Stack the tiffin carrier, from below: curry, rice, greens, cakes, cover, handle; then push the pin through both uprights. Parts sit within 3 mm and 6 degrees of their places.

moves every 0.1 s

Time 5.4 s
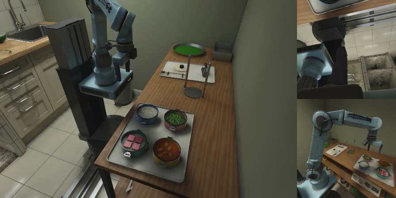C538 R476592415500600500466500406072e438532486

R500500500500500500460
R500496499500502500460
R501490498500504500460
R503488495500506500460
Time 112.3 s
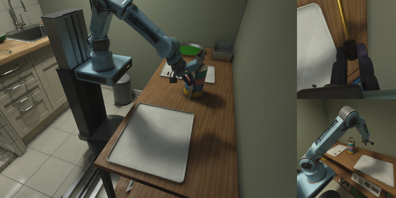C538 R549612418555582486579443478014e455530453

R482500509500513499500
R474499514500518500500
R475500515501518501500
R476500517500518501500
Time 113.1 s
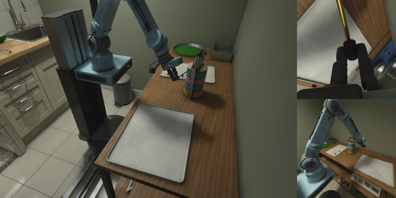C538 R531612429543582462559442444014e465512485

R508499495500493500500
R518500486500485500500
R523500485501482500500
R524500486500482499500e485520456
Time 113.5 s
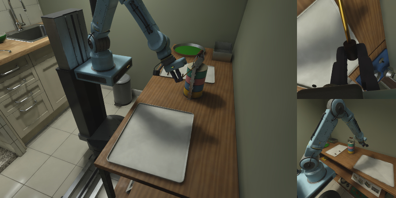C538 R536612425548582470569443455014e460517472

R526499487500482499500
R526499490500482499500
R527499491500482499500
R517499496500489499500
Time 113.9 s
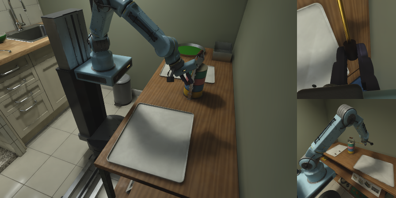C538 R546612420554582483578443473014e456528455

R496500504500504499500
R480499510500515500500
R475499514500518500500
R476500516500518500500
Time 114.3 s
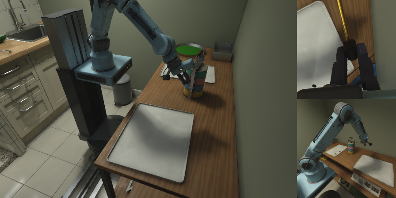C538 R542612422553582476574442465014e457521463

R476500518500518500500
R478500518500518501500
R480500518500516501500
R485499516500513500500
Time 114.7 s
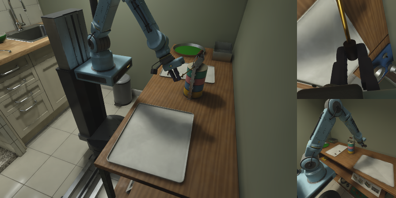C538 R532612429544582464562443446014e464513483

R498499504500502500500
R511499492500490500500
R519500485501484500500
R522499485500482499500
